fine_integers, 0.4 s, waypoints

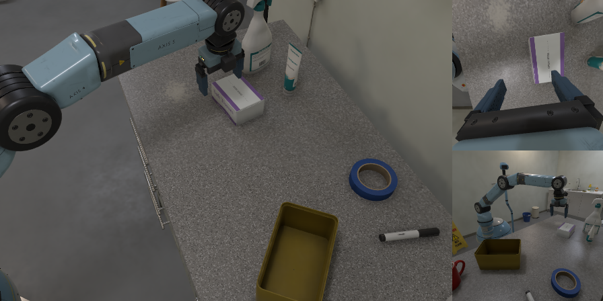R 560 785 146, -6 12 -99, 55 83 7, 94. Camera 897 35 868, -25 58 -77, 92 39 -1
56044,78455,14641,-8704,-29191,-1506,9400

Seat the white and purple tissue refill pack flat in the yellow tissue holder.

56523,84639,10755,-9274,-28973,-2176,9400
